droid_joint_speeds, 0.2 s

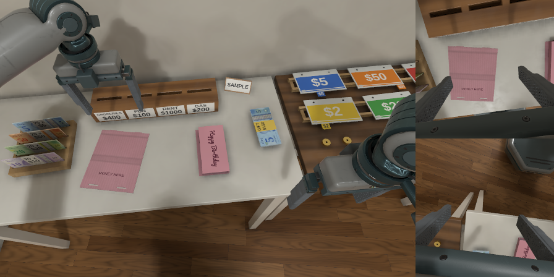R joints 130 75 -112 124 108 -98 48, 433 -419 1009, 0 0 -100, 0 100 0, 128. L joints 100 11 -88 62 97 -98 51, 729 52 991, 0 0 -100, 0 -100 0, 128. Torso joints 614. Base. Camera 323 -178 1487, 50 -2 -87, -8 -100 -2

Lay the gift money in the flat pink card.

[0.00, 0.01, 0.00, -0.01, 0.00, 0.00, -0.01, 0.00, 0.00, -0.01, 0.00, -0.01, 0.00, 0.00, 0.00, 0.00, 0.000, 0.085, 0.287, -0.28]
